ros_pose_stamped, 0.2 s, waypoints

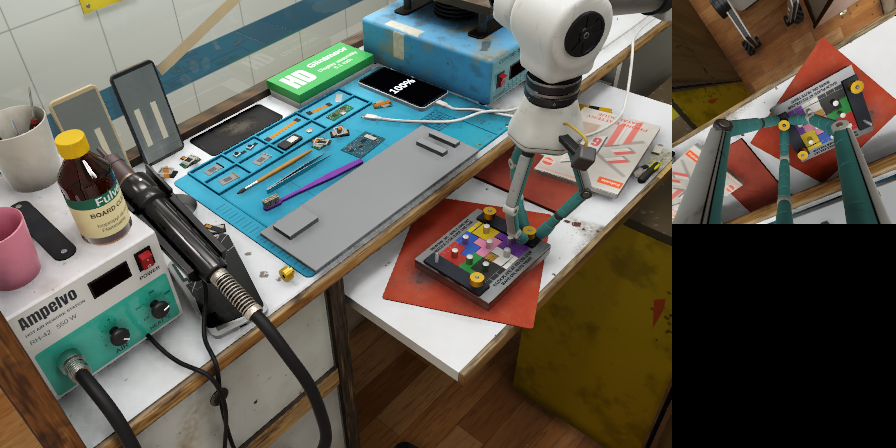R 546 -108 750, 0 0 -100, 87 50 0, 15, tips 0 -14 199, 12 7 199, -12 8 199. Base. Camera 235 498 1339, 57 -49 -65, -70 -71 -8
pose: {position: {x: 0.5462, y: -0.1082, z: 0.7501}, orientation: {x: 0.501, y: 0.866, z: 0.000, w: 0.001}}
gripper: {position: 0.0155}
thumb: {thumb_x: 0.0000, thumb_y: -0.0140, thumb_z: 0.1992}
index: {index_x: 0.0124, index_y: 0.0071, index_z: 0.1995}
middle: {middle_x: -0.0118, middle_y: 0.0078, middle_z: 0.1994}
base: {forward: 0.0000, left: 0.0000, turn_left: 0.000}

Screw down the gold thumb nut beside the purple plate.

pose: {position: {x: 0.5461, y: -0.1082, z: 0.7503}, orientation: {x: 0.747, y: 0.665, z: 0.000, w: 0.000}}
gripper: {position: 0.0000}
thumb: {thumb_x: 0.0000, thumb_y: -0.0050, thumb_z: 0.1962}
index: {index_x: -0.0007, index_y: 0.0001, index_z: 0.1945}
middle: {middle_x: 0.0002, middle_y: -0.0003, middle_z: 0.1944}
base: {forward: -0.0002, left: -0.0001, turn_left: 0.000}
